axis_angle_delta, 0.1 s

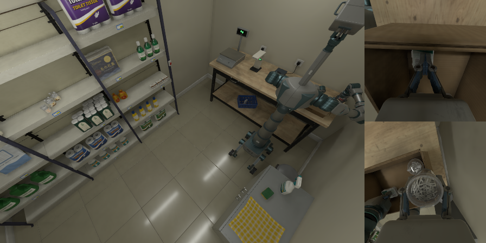R 536 -333 1097, 26 -6 -96, -26 -97 0, 49. L 474 -108 946, 0 17 -99, 100 1 0, 0. Base. Camera -1302 -99 2365, 33 47 -82, 74 -66 -8

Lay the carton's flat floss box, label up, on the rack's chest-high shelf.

right position: 0.1 0.0 0.0; rotation: 0.52 0.85 0.08 0.1; gripper: 4.6
left position: 0.9 0.1 -0.2; rotation: 0.41 -0.84 0.35 0.2; gripper: 0.0
base: 0.0 0.0 0.0
